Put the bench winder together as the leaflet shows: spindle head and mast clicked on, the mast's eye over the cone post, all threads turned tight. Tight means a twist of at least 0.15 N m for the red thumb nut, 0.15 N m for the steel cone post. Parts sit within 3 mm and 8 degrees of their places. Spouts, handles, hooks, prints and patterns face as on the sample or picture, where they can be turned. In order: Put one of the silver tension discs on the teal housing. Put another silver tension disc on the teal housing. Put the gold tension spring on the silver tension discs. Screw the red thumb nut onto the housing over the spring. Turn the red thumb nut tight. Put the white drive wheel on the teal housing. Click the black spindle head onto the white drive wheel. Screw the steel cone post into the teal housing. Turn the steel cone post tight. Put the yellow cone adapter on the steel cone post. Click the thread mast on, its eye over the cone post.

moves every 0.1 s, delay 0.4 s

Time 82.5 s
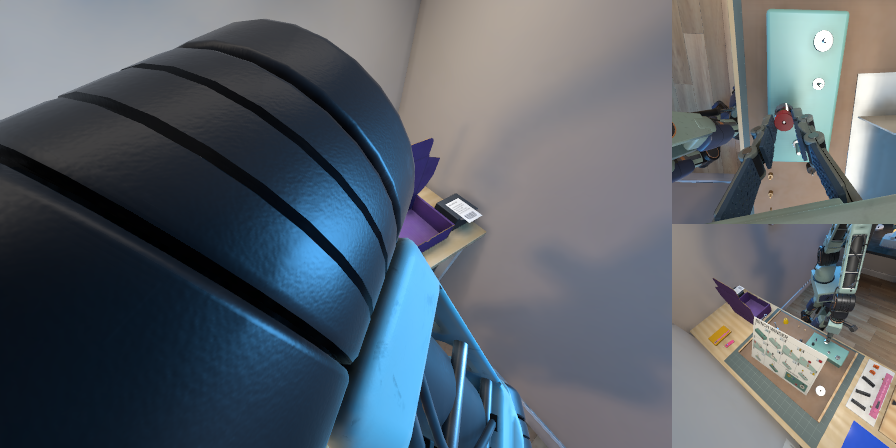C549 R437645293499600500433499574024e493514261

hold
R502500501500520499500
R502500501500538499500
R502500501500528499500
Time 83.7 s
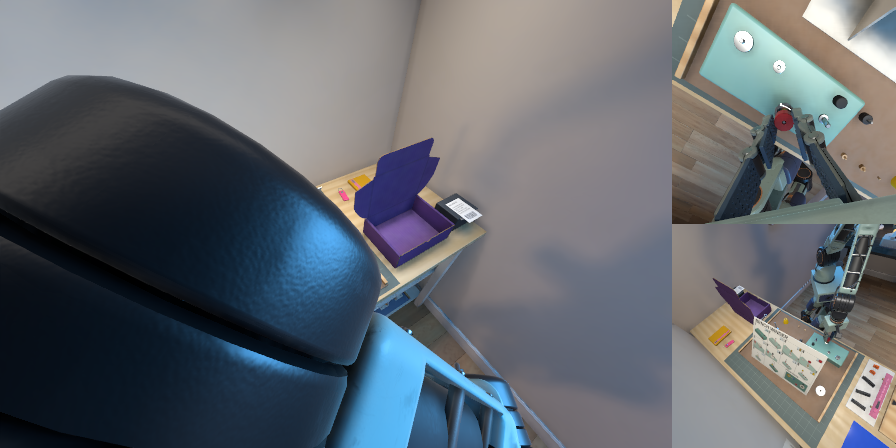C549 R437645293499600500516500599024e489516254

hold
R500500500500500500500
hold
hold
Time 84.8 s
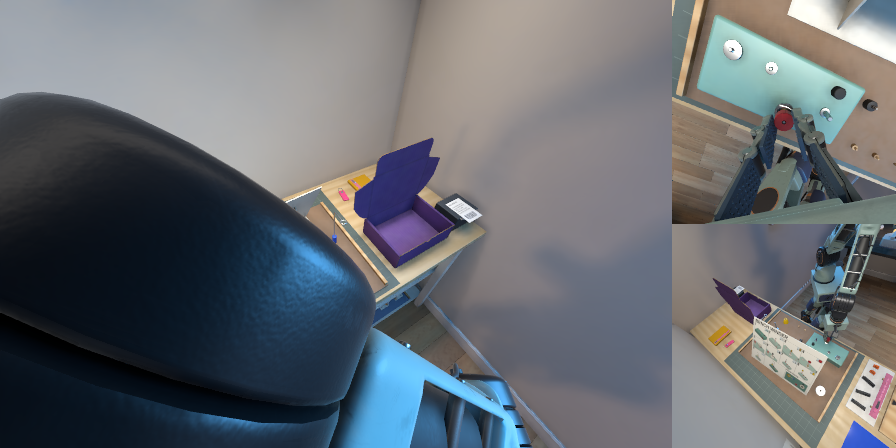C549 R437645293499600500532500595027e489516252

R501501501500463500500
R501500501500457501500
R501500500499456500500
R500500499499456500500
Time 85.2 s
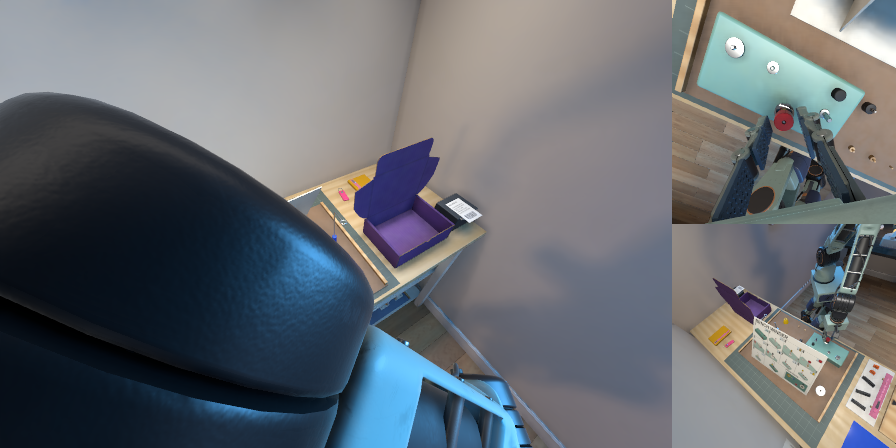C549 R437645293499600500528500596037e489516253

R500497500500463500500
R500490500500480500500
R496484502500492500531
R488483506501495499500
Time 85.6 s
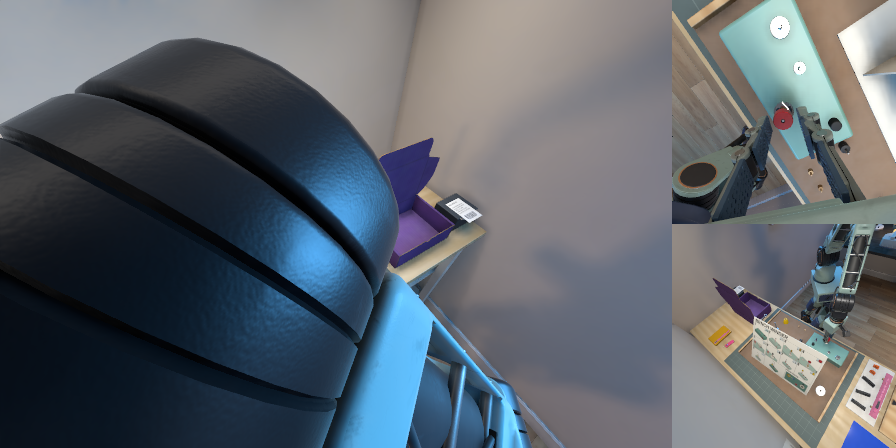C549 R438645293499600500470500595037e491515258

R477487510503492498500
R465494514504488496500
R457499518505485496500
R455501520506483496500
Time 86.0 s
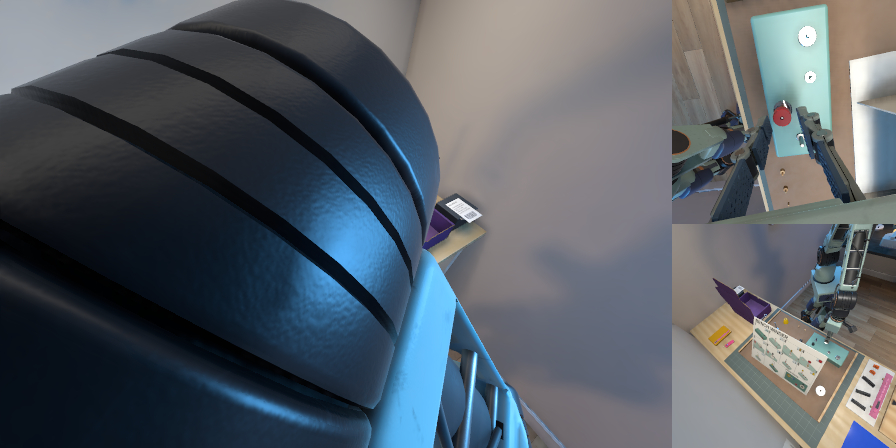C549 R436640294500600500437500578038e494514260

R455501520506483497500
R455501518505483497500
R456501519506483497500
R460503520506483497500
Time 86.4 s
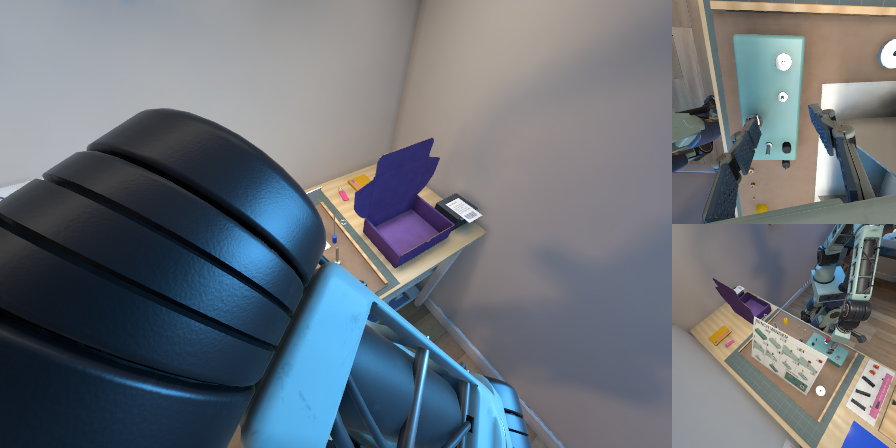C549 R421638300504600507424499565068e486520261

R464507519506484497500
R466514523506484498500
R468521525507483499500
R473528528507483500500
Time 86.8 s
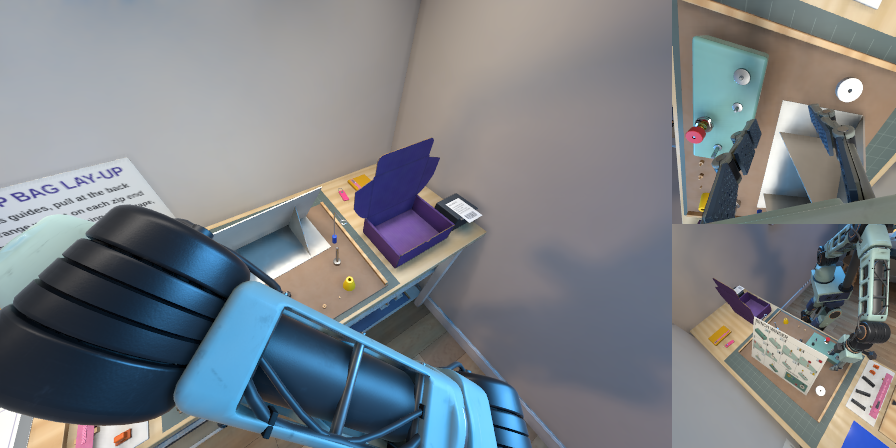C549 R402638308508598517410500543068e472533264

R478532528507483500500
R482533527506484500500
R486528523506487501500
R490521518505490501500
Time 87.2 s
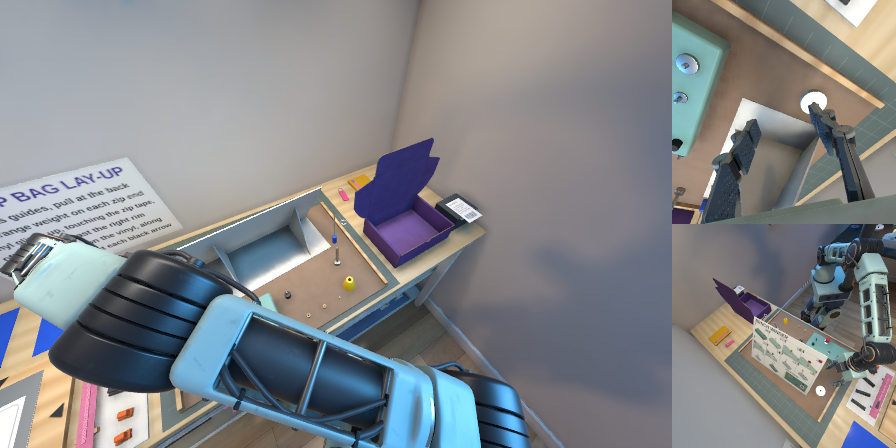C549 R388645318506596527402501519068e462550267

R493513511503493501500
hold
hold
hold
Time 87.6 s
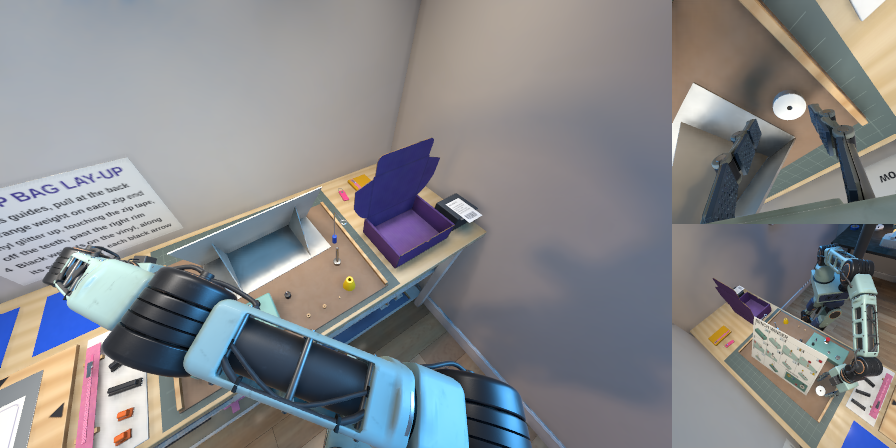C549 R381658328501593536400501498068e458563271

hold
R500505500500501500500
R499509500
R499513500
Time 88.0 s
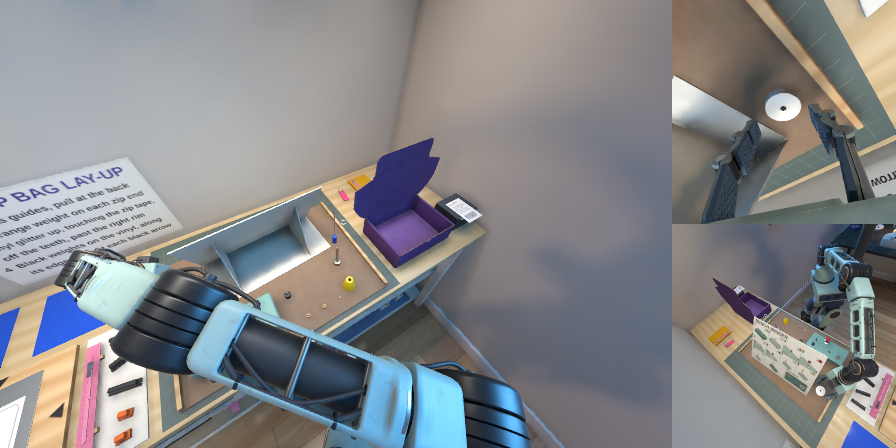C549 R380660330498593538400501494068e457566272

R499513500500501501500
R500512500
R500508500
R500503500
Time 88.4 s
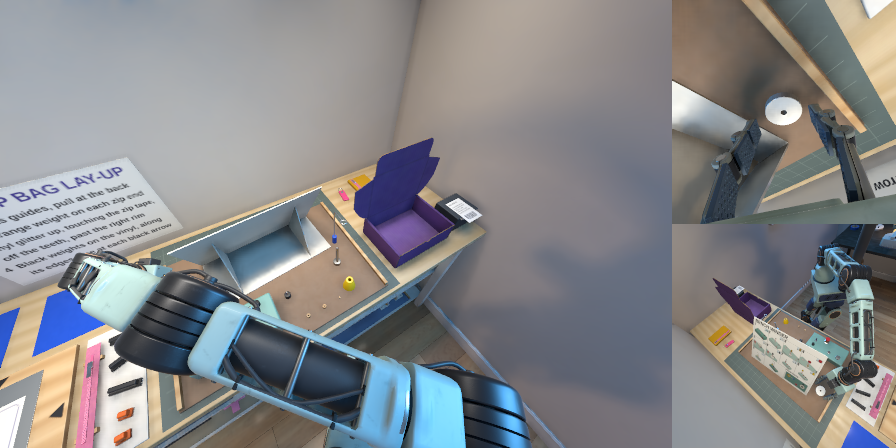C549 R379663330499593538400501495068e457568272

hold
hold
R500500500500500500472
hold
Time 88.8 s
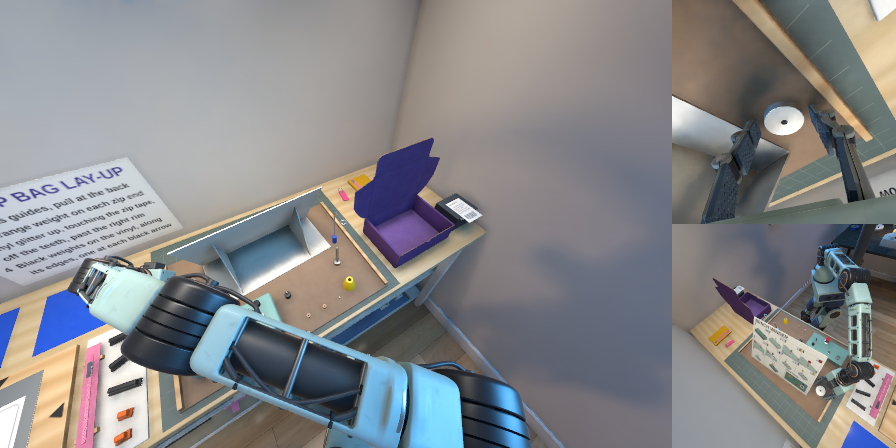C549 R379667330498593538400500496068e456570272

hold
hold
hold
hold
hold
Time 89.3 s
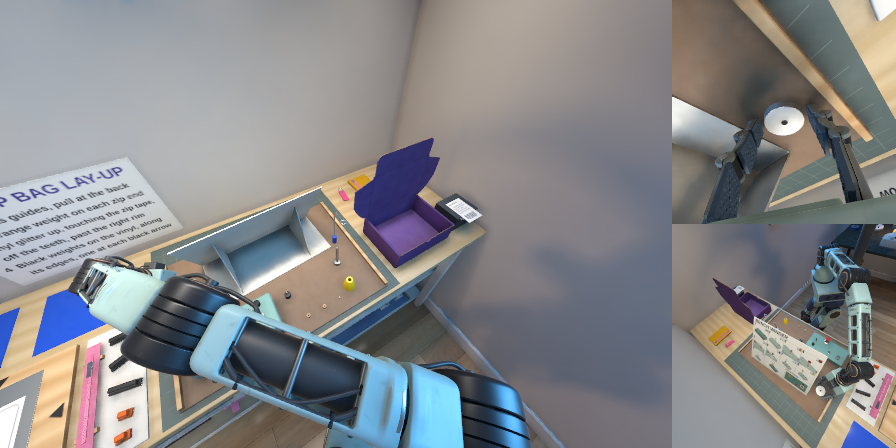C549 R379667330498593538400500496057e456570272

hold
R500493500
R501485499
R511478494
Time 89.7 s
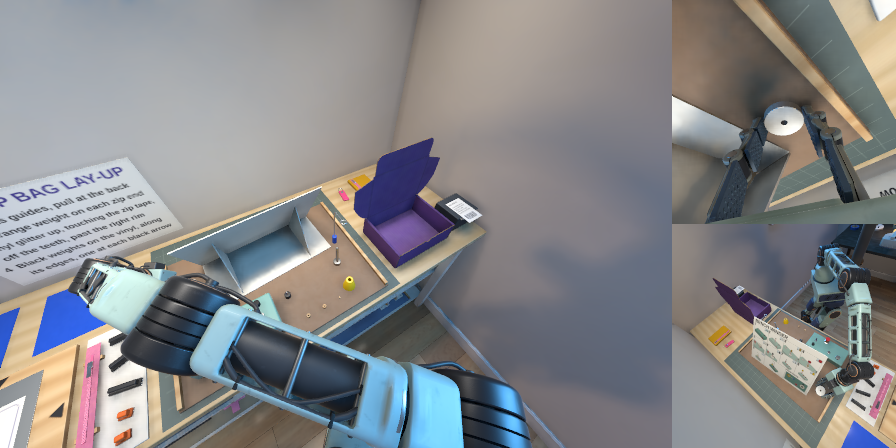C549 R379667330498593538400500496050e456570272

R525477489500501499500
R536478485500502499500
R543481481500503499500
R546484480500503499500
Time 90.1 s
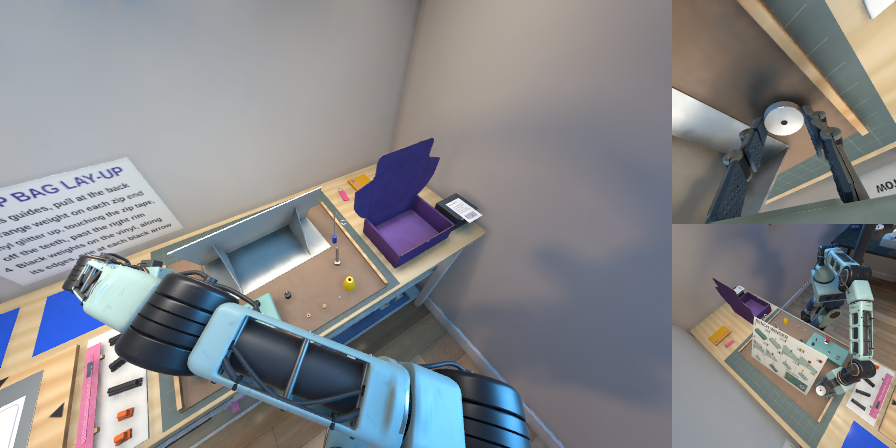C549 R380663330498593538400500496049e457568272

R546484480500503499500
R546484481499503499500
R546484481499503498500e524467481
R546485481500503498500
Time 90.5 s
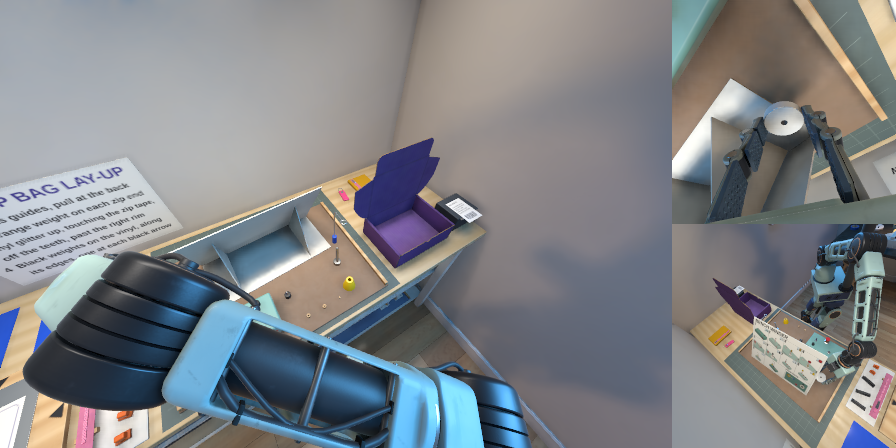C549 R396654323499592538400500498049e463547265

R545485480500503499500
R546484481500503499500
R546486482500503498500e533473495
R543495484500503498500e529479504
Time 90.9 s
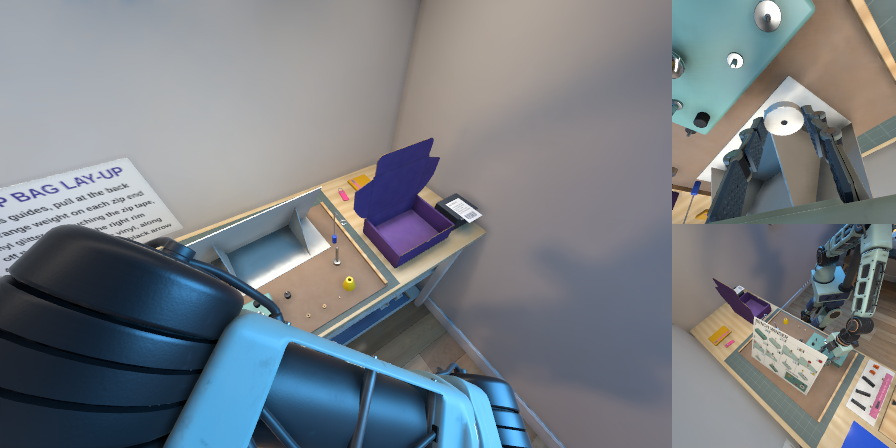C549 R416647315500593538400500502049e474529257

R539504488500503499500e522486506
R528510492
R517510496499501499500
R507507499
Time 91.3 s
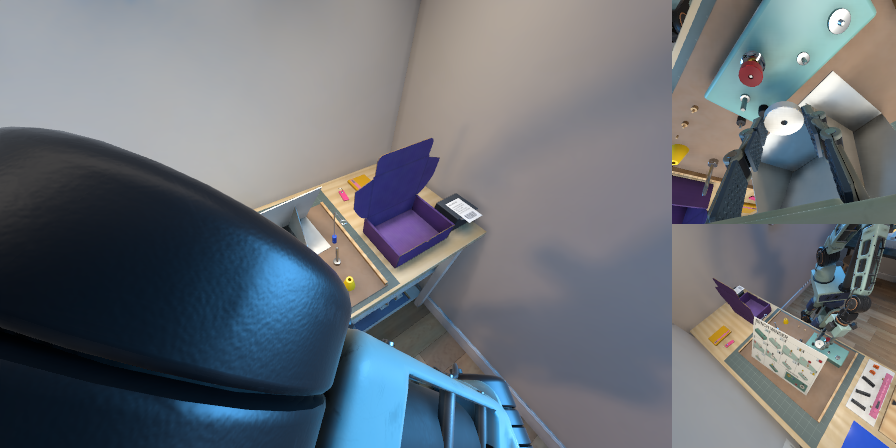C549 R436641307502592538400500506049e488517251

hold
R500500500
hold
R500500500
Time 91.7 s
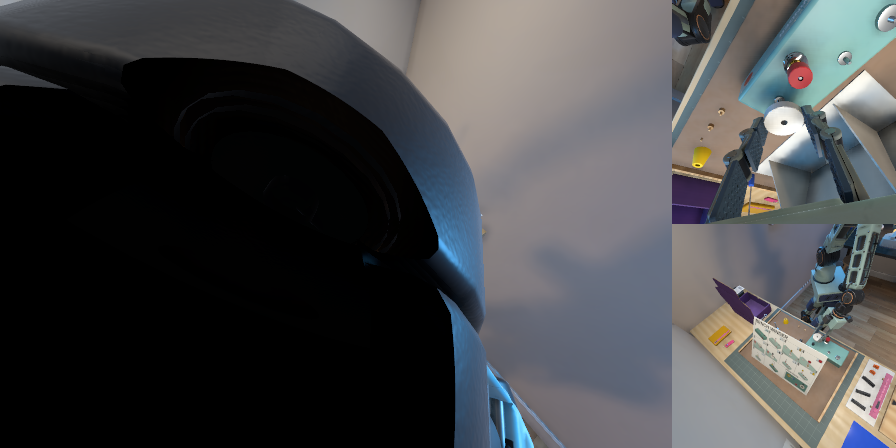C549 R447645304504593538400501508049e494513252

R500502500
R500504500500501500500
R500504500
R500504500
R500504500
R500504500
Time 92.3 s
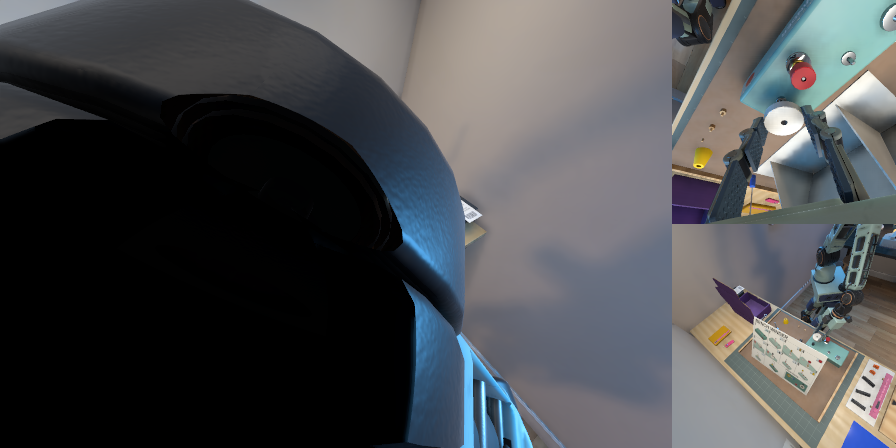C549 R447646304504593537400501508049e493513252

R500504500
R500505500
R500505500
R500505500
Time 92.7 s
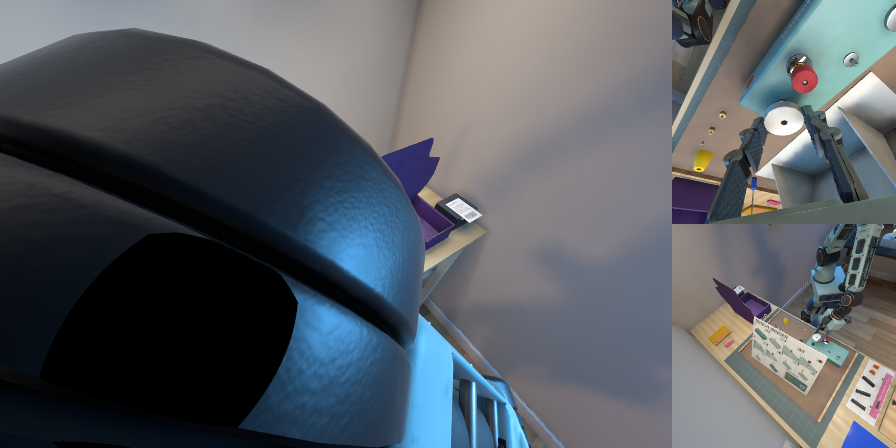C549 R447647304505593537400501509049e492514252

R500505500
R500505500
R500505500
R500505500
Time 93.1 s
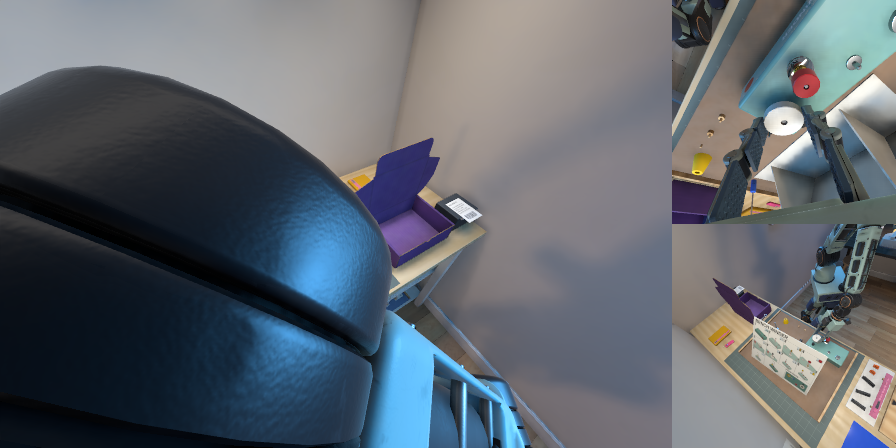C549 R447649304504593537400501509049e490515252

R500505500
R500504500
hold
hold
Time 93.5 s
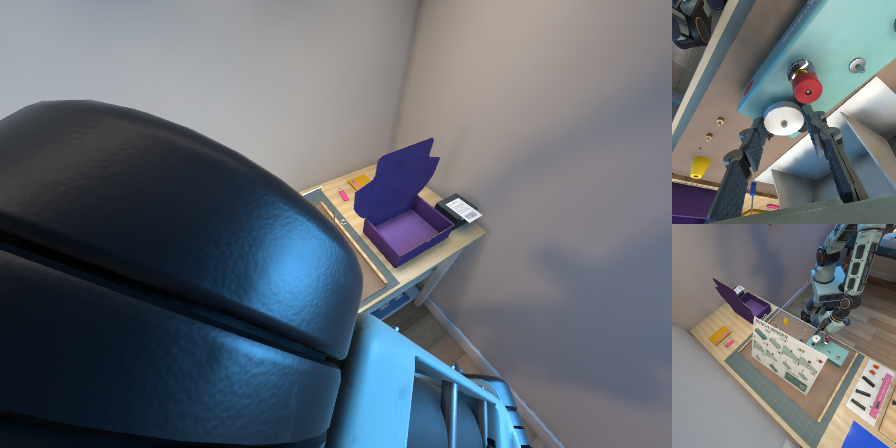C549 R447652304504593537400501509049e489516252

hold
R500500500500500501513
hold
hold
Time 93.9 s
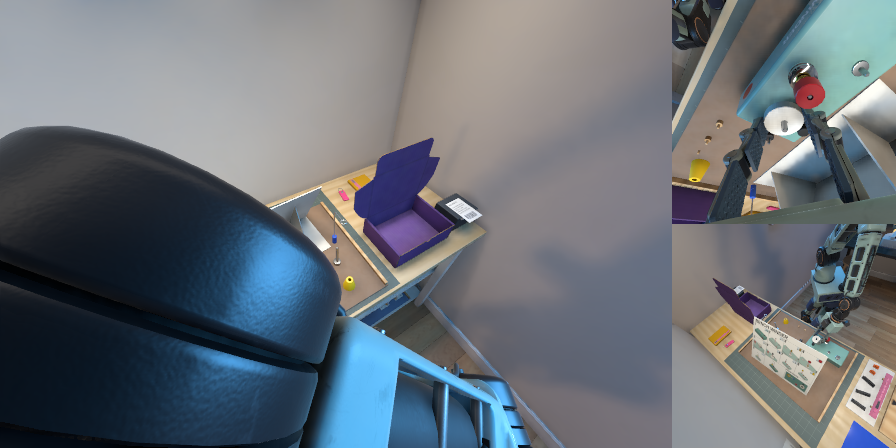C549 R447653304504593537400501509049e487517252

hold
R500497500
R500490500
R500488500e509493503
R500493500e507496509
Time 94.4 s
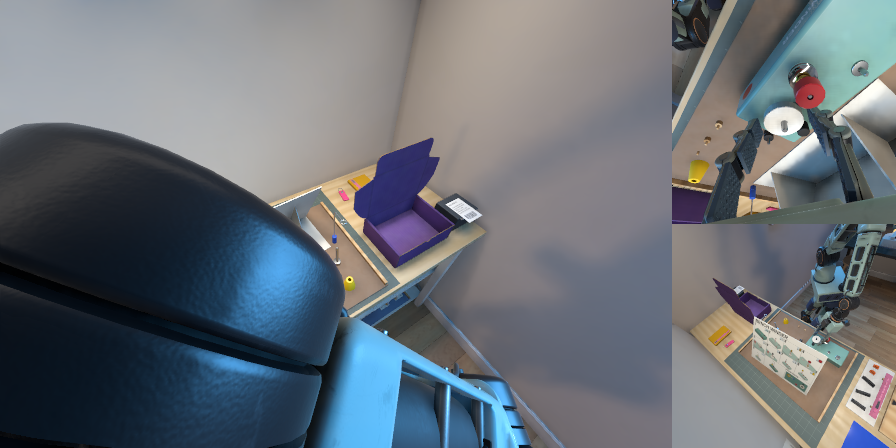C549 R447653304504593537400500509063e488517252

Re505498513
Re504499514
R500499500500500500463e505499514
R503493504499497500500e512495514
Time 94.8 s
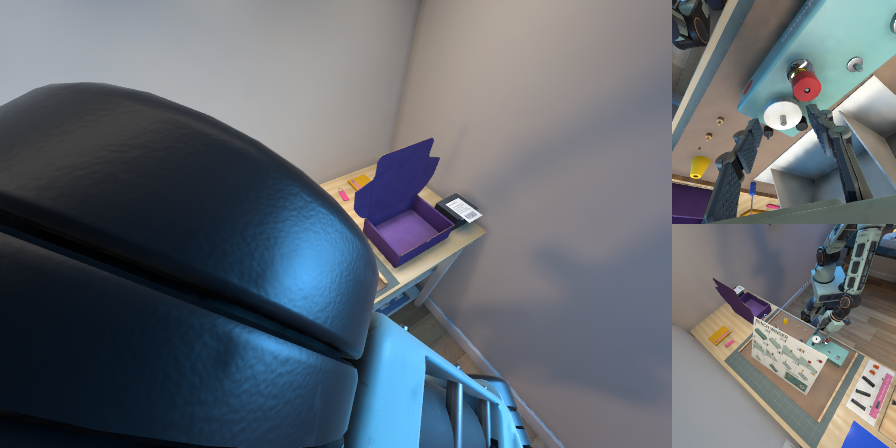C549 R447650304504593537400500509063e490515253

R507486510497494499500
R512488518494490499500
R515496523491487499500
R517501526490485499500
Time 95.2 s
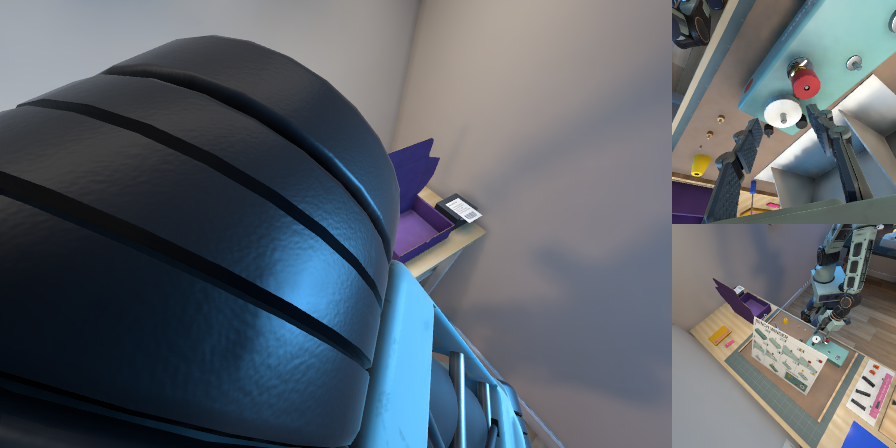C549 R447650304504593537400500509063e492514258

R516501526490485499500
R514502523491485500500
R512505519491485499500
R511509516491484499500
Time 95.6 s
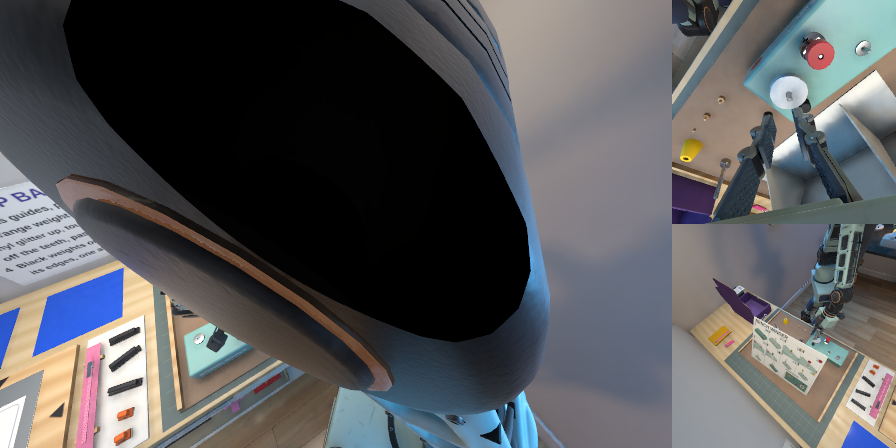C549 R451646311500595530400502495026e501511266

R509514515491484498500
R508520511492485497500
R505523506493487497500
R502519502495490498500
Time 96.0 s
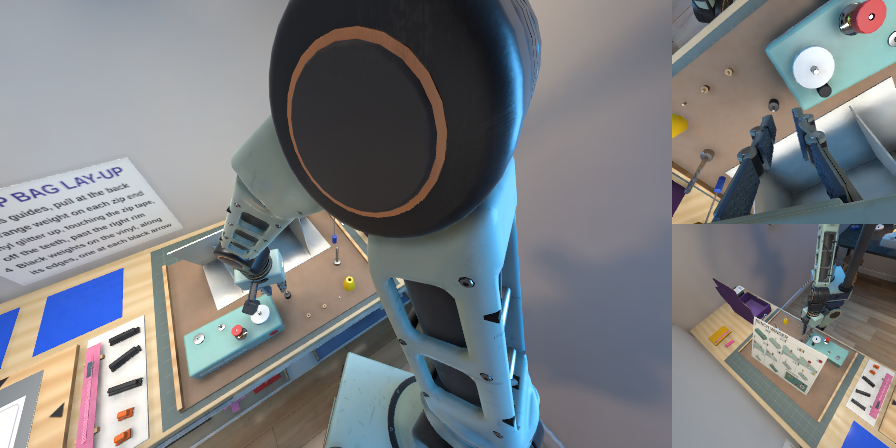C549 R458647321496599517404501473026e509511279

R501513501497493499500
R500507500498496499500
hold
hold
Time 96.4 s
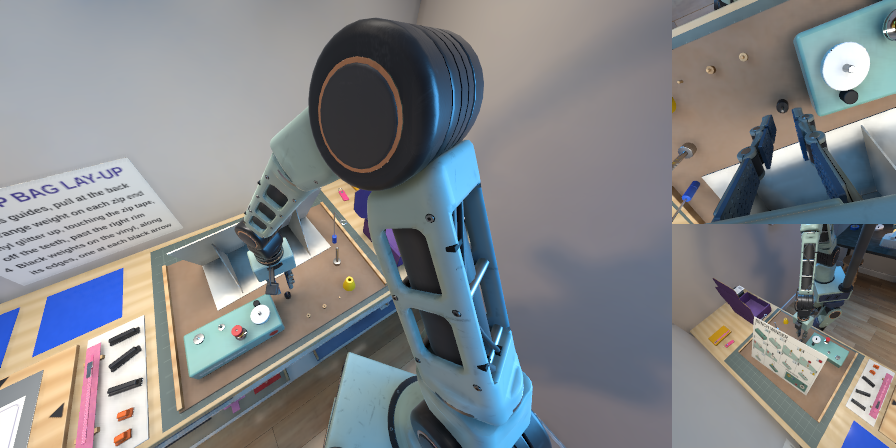C549 R461655326498600504412500453026e510518293

hold
R501507500500501500490
R501513500
R500515500
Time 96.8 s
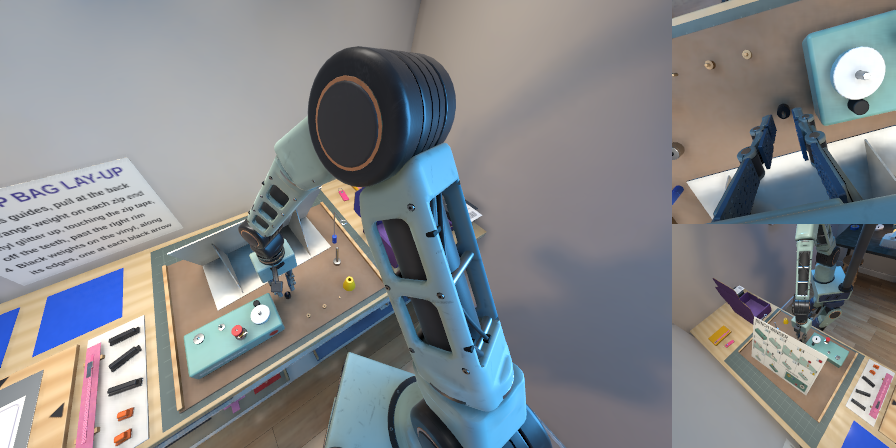C549 R461658326500600500416500446026e509521297

R500512500
hold
R500502500
hold
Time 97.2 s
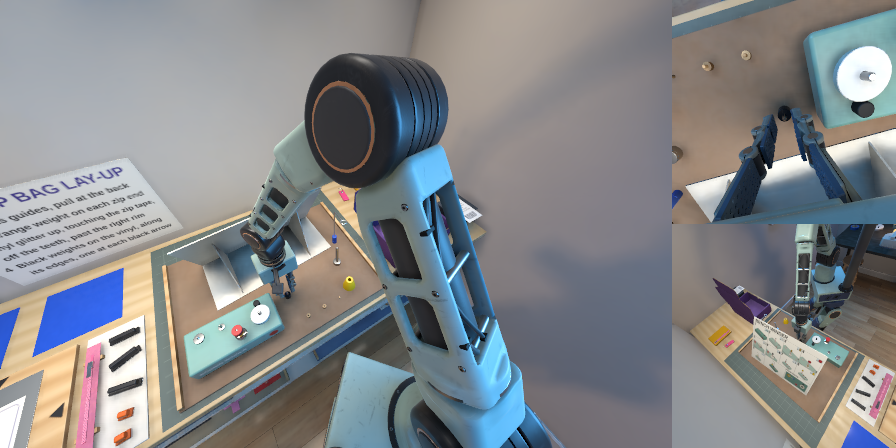C549 R461661326500600500415500447018e508522298

R500500500501500500484
hold
hold
hold
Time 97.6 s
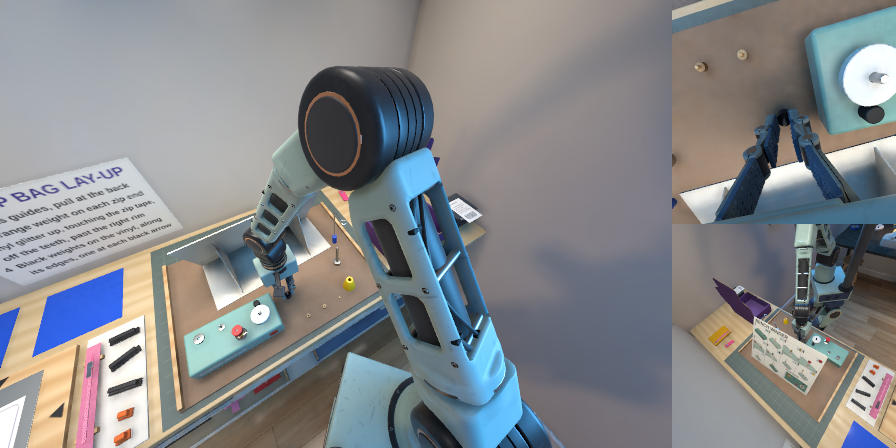C549 R461664326500600500415500447016e507524300

hold
hold
hold
hold
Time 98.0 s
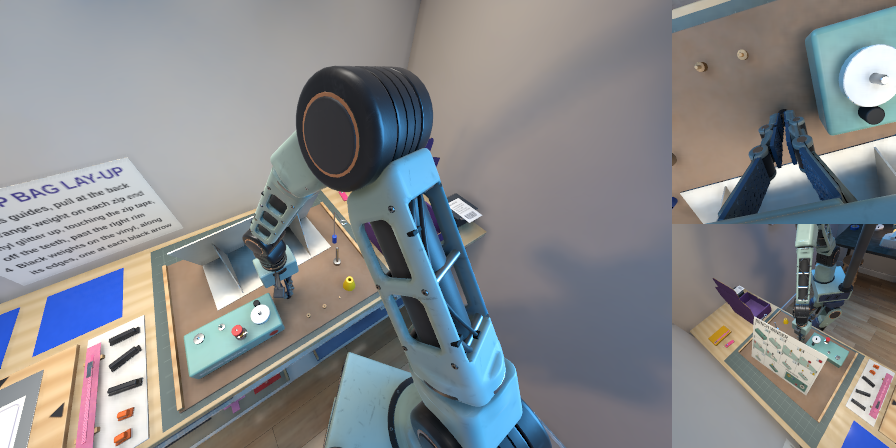C549 R461664326500600501415500447005e506524299

R500491500
R499481500
R499467500
R499457499
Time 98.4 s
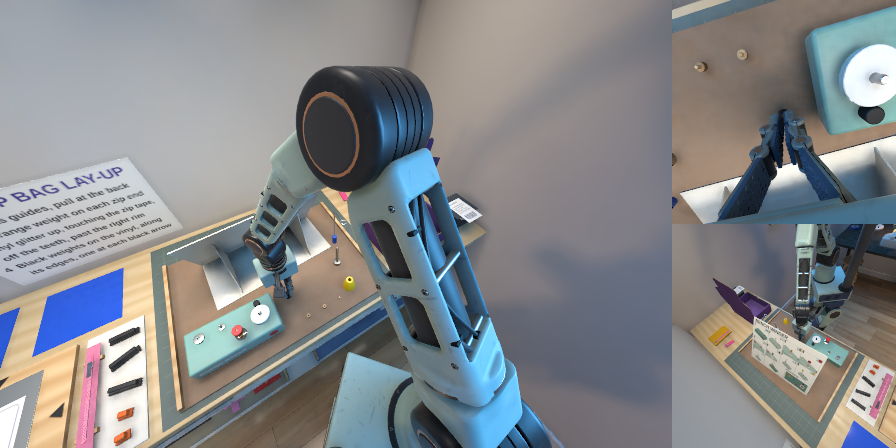C549 R461664326500600501415500447004e506524299

R494455491499497500500
R488463482499492500500
R482477474500487500500
R478489469500483500500
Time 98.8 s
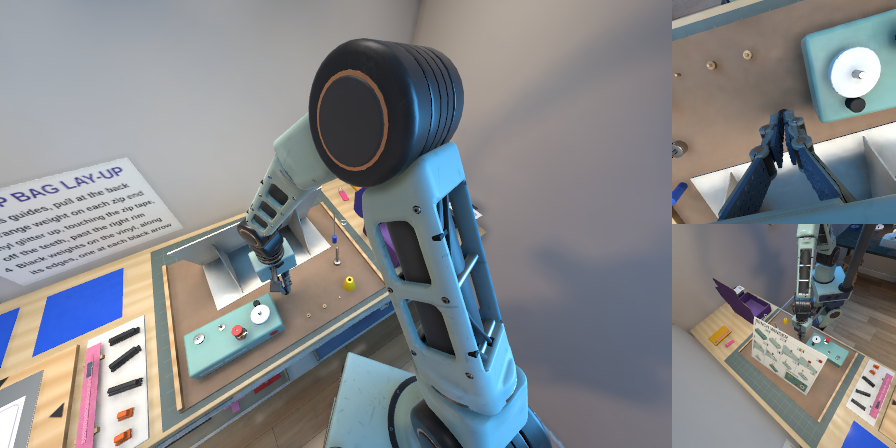C549 R461654326499600501415500447004e510520295

R477497468500481500500
R479501470499483500500
R486505478499487500500
R493508489499492500500
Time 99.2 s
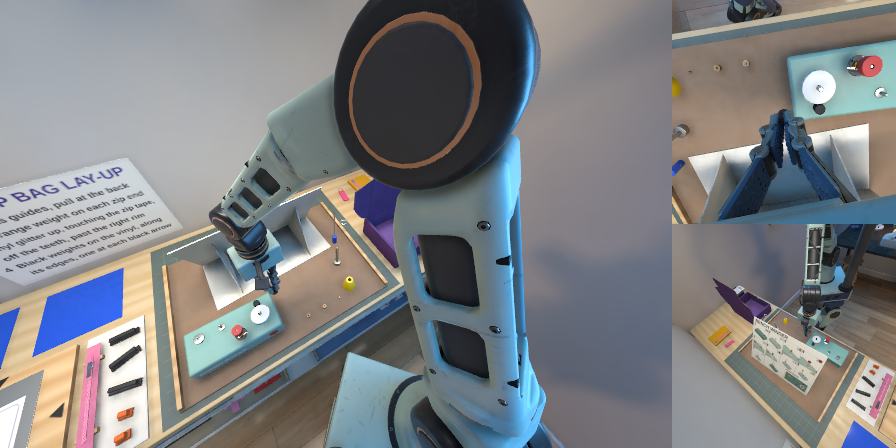C549 R455640317499600501423500436004e515512287

R498507497500496500500
R499503500
hold
hold
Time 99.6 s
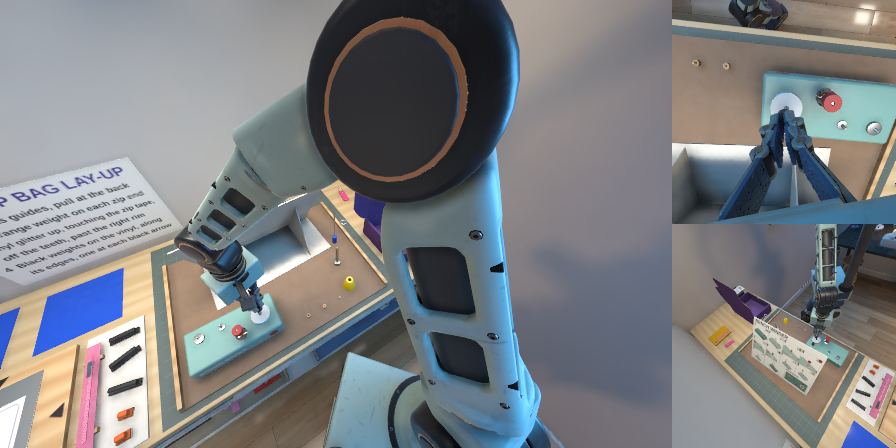C549 R448641307499600501439500421004e511513285

R500500500
R500501500
R500503500
R500504500
R500504500
R500503500
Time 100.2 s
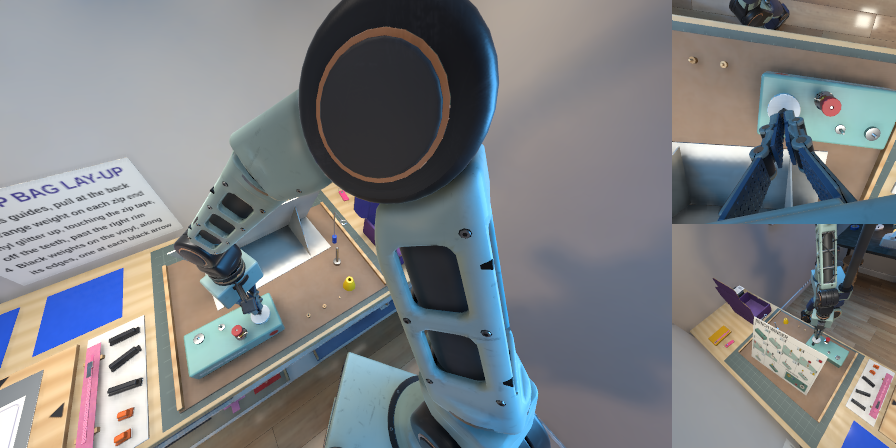C549 R447642306499600501442500419004e510514285

R500503500
hold
hold
R500504500
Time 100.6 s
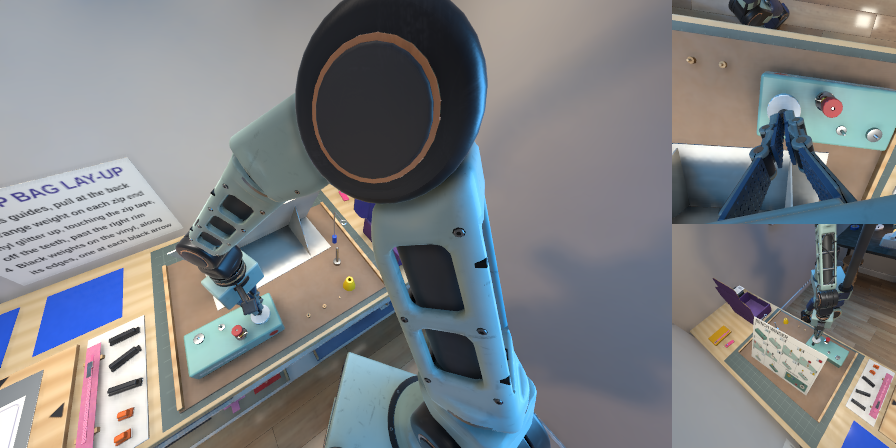C549 R447644306499600501441500419004e509514286

R500507500
R500509500
R500511500
R500512500
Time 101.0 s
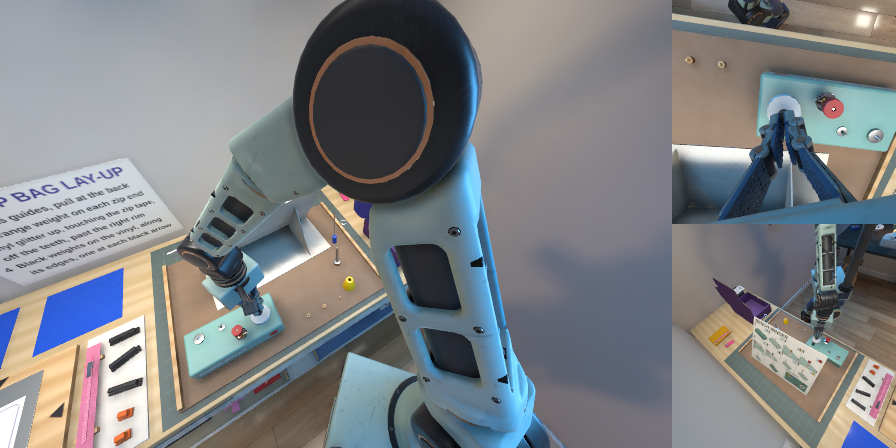C549 R447645306499600501441500419004e509514286

R500515500
R500517500499500500500
R501516499
R501516499
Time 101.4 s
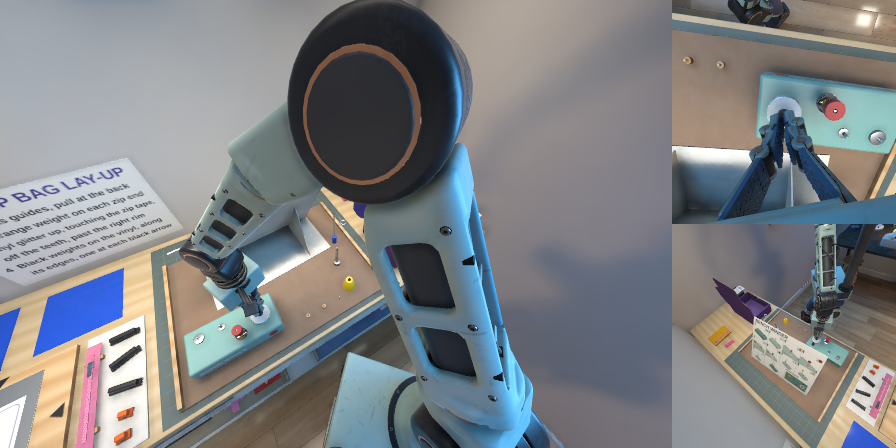C549 R447646306499600501441500419004e507515287

R500515499
R500512499
R500508499
R500504499
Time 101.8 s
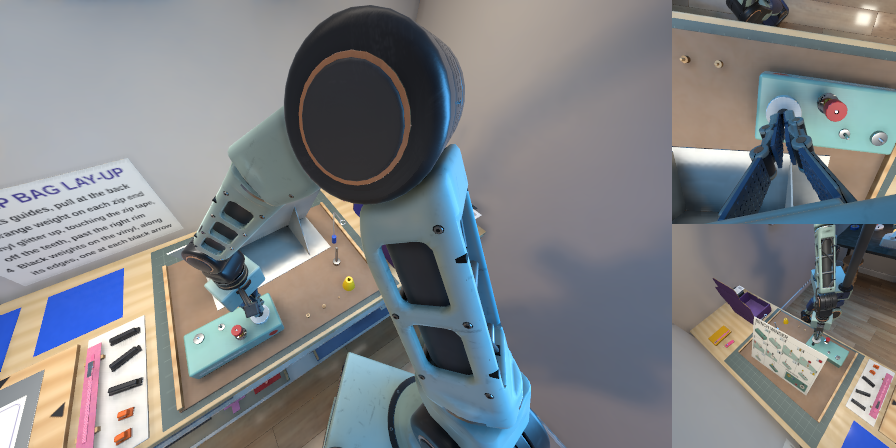C549 R446647306498600501441500419004e506516288

R500501499
R500500499
hold
hold
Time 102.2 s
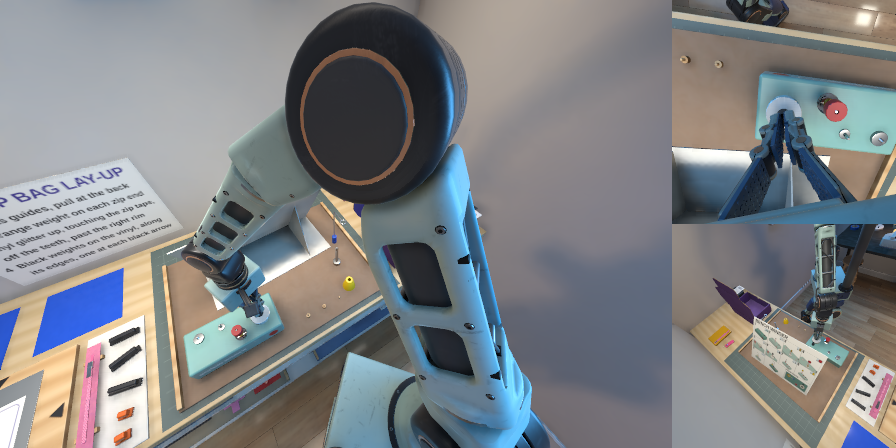C549 R447647306499600501441500419004e507516287

R500500499500500500514
hold
hold
R501501501
hold
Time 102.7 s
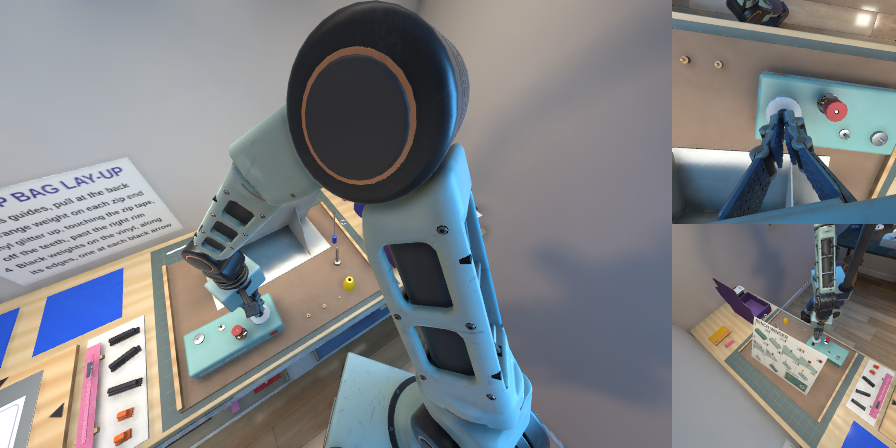C549 R447647306499600501441500419004e508515287

hold
R500497500
R500489500
R503482503500498500506
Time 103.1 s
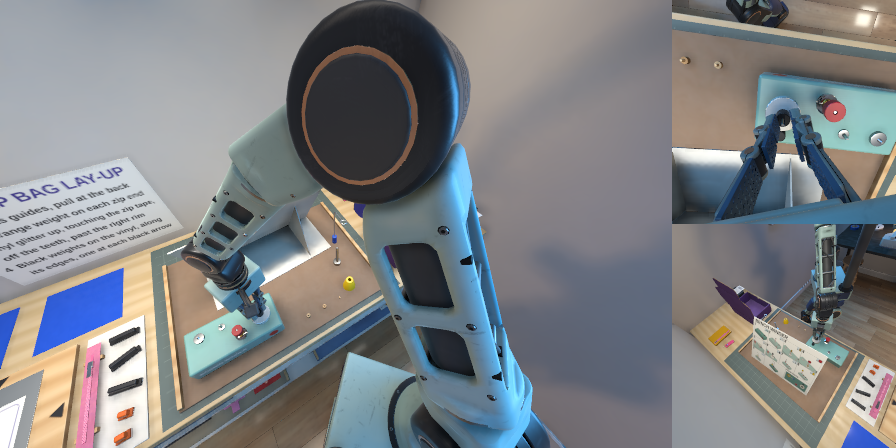C549 R447647306499600501441500419019e508515287

R509479509500495500500
R518483517500491500500
R526492525499486500500
R532499530499483500500
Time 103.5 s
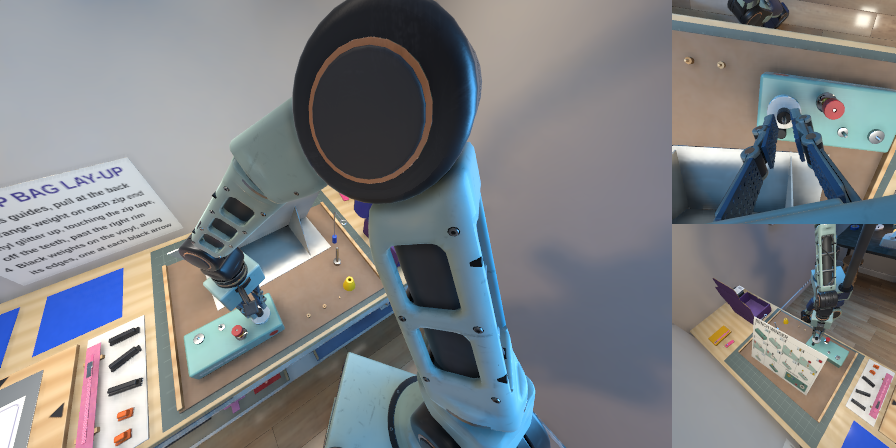C549 R447645306499600501441500419020e509514286

R534500533500482500500
R534500533500482500500
R534500533500481499500
R534501533500481499500
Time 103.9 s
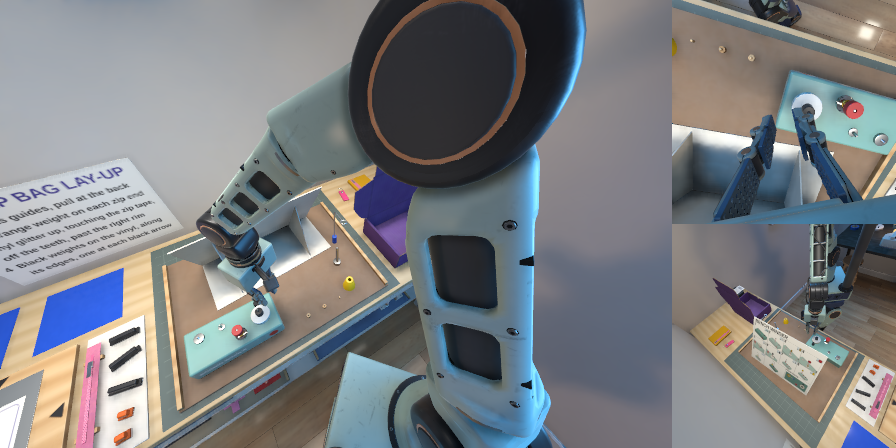C549 R456638314499600500456500410026e517511286

R534500533501481500500
R534500532501482500500
R534500532500481500500
R534500533500481499500
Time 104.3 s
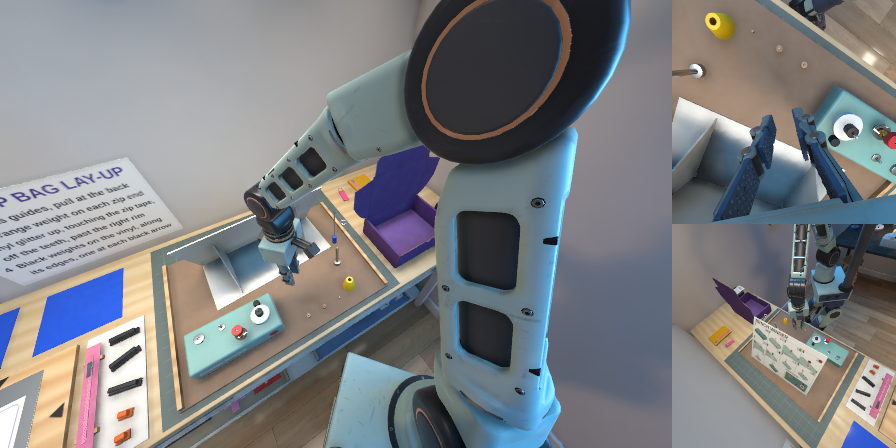C549 R471638329499600500482500402026e526511290

R534500533501482500500
R531501529501483500500
R527501526500484499500
R520505519500486499500
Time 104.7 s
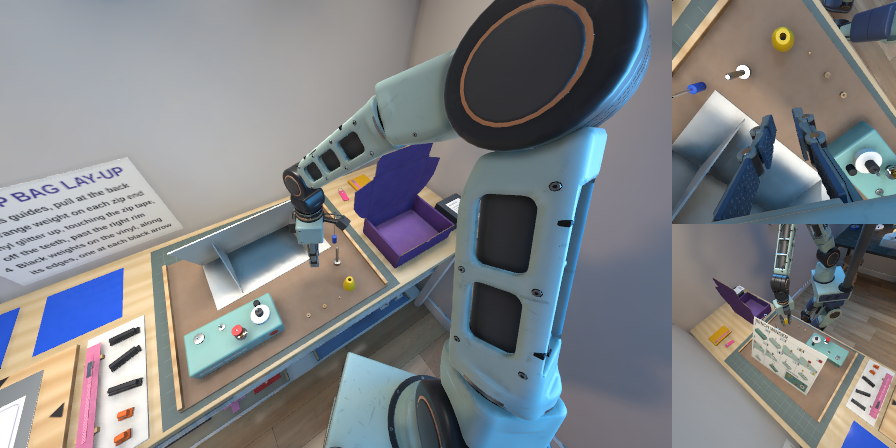C549 R484638341499600500506500400026e535513295

R511511511501490500500
R504511504501494500500
R501506501
hold
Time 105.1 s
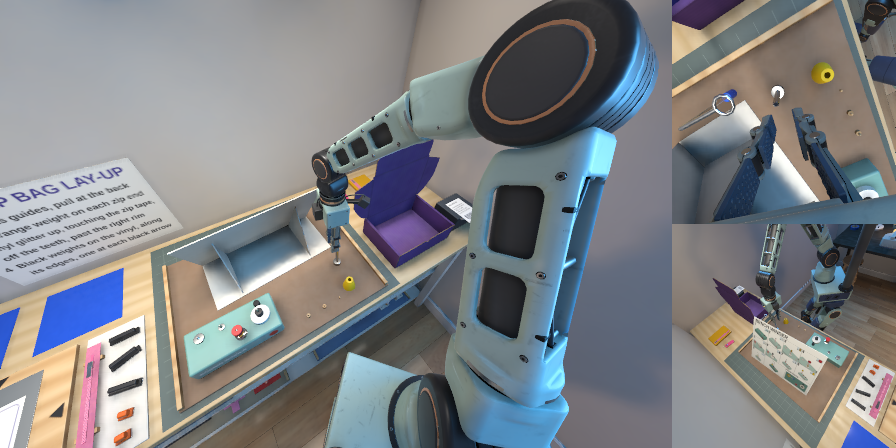C549 R498639355500600500534500406026e543516300

hold
hold
R500508500
R500516500
